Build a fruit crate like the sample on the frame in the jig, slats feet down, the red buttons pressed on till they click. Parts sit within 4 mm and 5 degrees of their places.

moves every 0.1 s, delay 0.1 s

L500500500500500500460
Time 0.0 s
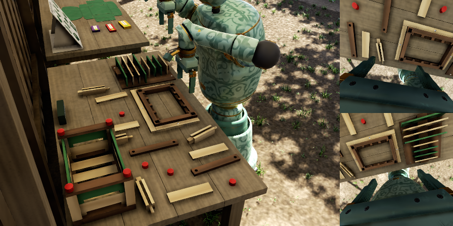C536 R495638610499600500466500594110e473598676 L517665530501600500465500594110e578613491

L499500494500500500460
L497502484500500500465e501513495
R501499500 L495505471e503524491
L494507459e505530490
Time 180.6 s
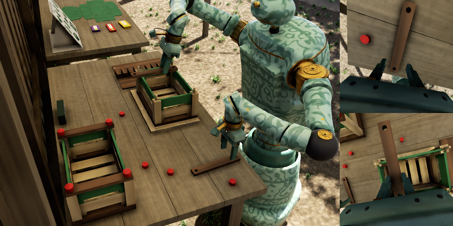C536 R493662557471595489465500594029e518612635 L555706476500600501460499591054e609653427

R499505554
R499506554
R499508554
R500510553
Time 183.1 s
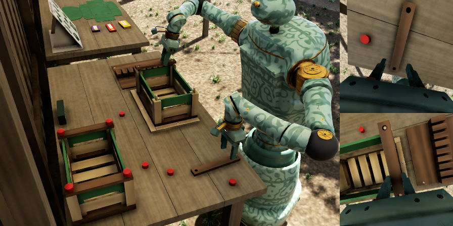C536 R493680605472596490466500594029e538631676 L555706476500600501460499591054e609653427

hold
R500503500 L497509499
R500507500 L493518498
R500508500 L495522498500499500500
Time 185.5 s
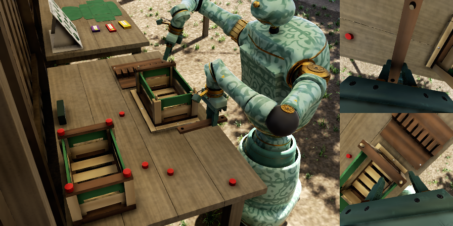C536 R497672609472596507524500597066e536626673 L540686501501600501461500592029e582640439

L477477543500502501500
L477479544
L477480544
L477482544501501501500e474488542
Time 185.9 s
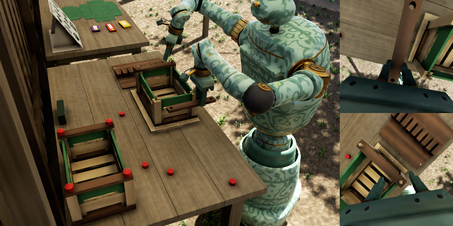C536 R497673609473596507524500597066e536626673 L531677517501600500462500593029e567631454

L477484543e477491543
L477489541500501501500e480495543
L479495538500501501500e484498540
L486504526
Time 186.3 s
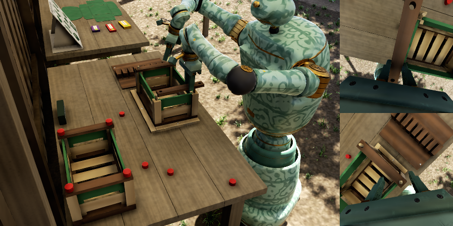C536 R497673609473596507524500597066e536626673 L521671536501600500463500593029e557626473

L493511513
L497512504
L500508500
L500503500
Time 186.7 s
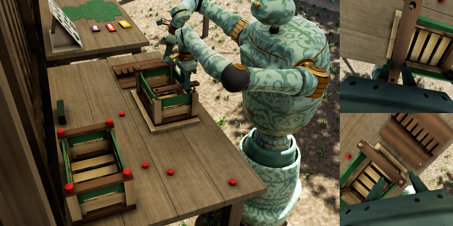C536 R497673609473596507524500597066e536626673 L517674543501600501464499593029e553629481

L501501500
hold
hold
L500501499500501500500
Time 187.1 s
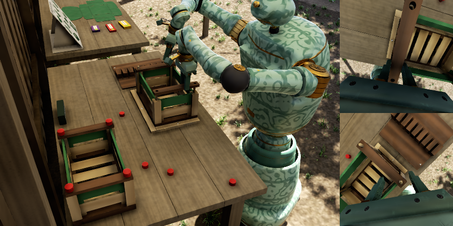C536 R497673609473596507524500597066e536626673 L517675543500600501464499593029e553629481

L500502499500502500500
L500504499
L500505499
L500505500
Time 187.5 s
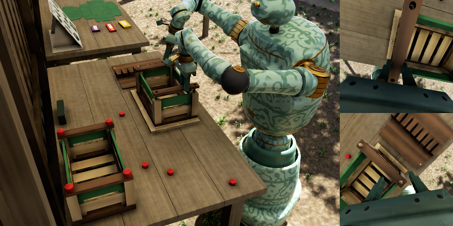C536 R497673609473596507524500597066e536626673 L517677543500600501466499594029e553630480

L501505500
L501506500
L500505500
L500503500
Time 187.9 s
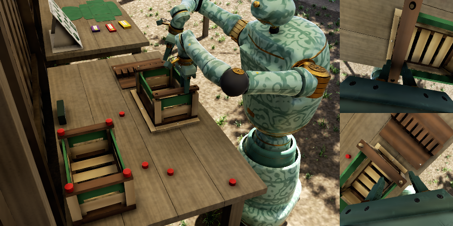C536 R497673609473596507524500597066e536626673 L517679543500600501466499594029e553632480

hold
hold
hold
L501503500
L501507500
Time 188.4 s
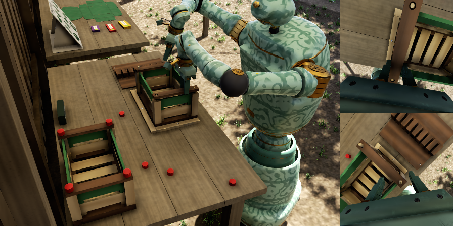C536 R497673609473596507524500597066e536626673 L517680543500600501466499594029e553633480

L501508500
L500506500500500500515
hold
hold
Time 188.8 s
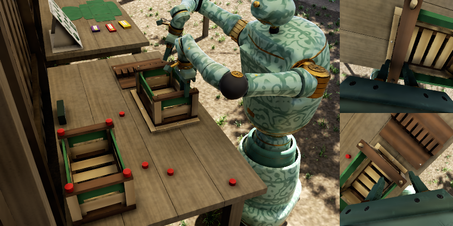C536 R497673609473596507524500597066e536626673 L517683543501600501466499594044e553635480

L501500500
L501498500
L501490500
L501479499500500500506
L504472493e504483496
